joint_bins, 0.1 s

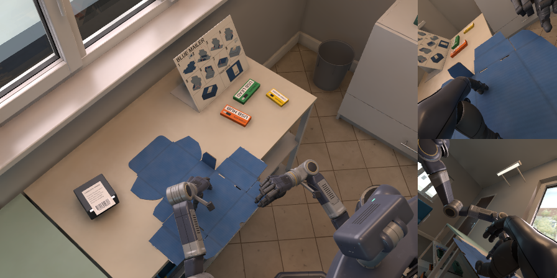R joints 54 10 -40 100 105 -87 -73, 403 -70 49, 19 86 -47, 10 46 88, 45, tips 15 17 124, 24 77 126, 6 77 125, -10 40 66, -22 39 59. L joints 20 71 -56 61 81 -82 -44, 589 58 19, -1 1 -100, -25 97 1, 96, tips 15 9 124, 24 -103 125, 6 -103 125, -10 -40 67, -22 -39 60. Torso joints 357. Base. Camera 86 558 1458, 38 -41 -83, -72 -69 1

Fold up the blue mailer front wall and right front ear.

126 130 127 116 129 128 117 110 128 125 129 128 129 129 128 130 129 128 128 128 128 128 128 129 128 123 127 131 132 127 255 128 128 128 128 128 128 128 128 128 128 128 128 128 128 128 127 128 128 128
